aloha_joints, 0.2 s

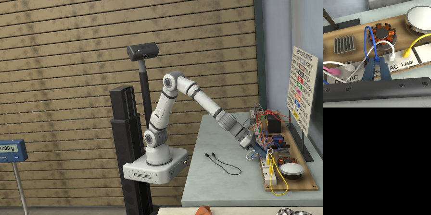R joints 14 26 100 57 21 -73, 731 -105 880, 70 12 -70, 17 -99 0, 11. Torso joints 307. Base. Camera 1146 -1566 1534, -53 81 -25, 85 51 -12
[0.253, 0.450, 1.743, 0.997, 0.358, -1.272, 0.10, 0.307, 0.000, 0.000, 0.000]

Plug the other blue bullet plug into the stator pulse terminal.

[0.253, 0.450, 1.743, 0.998, 0.358, -1.272, 0.23, 0.307, 0.000, 0.000, 0.000]
